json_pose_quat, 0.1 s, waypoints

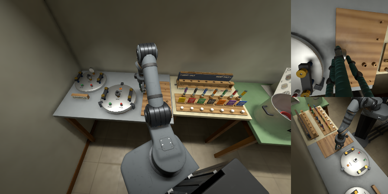R 630 -190 79, 12 -13 -98, 22 -96 15, 48. Base. Head -28 51. Camera 7 133 833, 55 -30 -78, -47 -88 0
{"arm": {"position": [0.630, -0.190, 0.079], "rotation": [0.070, 0.990, 0.114, 0.051], "gripper": 0.048}, "base": [0.000, 0.000, 0.000], "head": [-0.490, 0.893]}

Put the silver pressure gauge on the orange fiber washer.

{"arm": {"position": [0.630, -0.190, 0.077], "rotation": [0.070, 0.990, 0.110, 0.049], "gripper": 0.049}, "head": [-0.484, 0.891]}
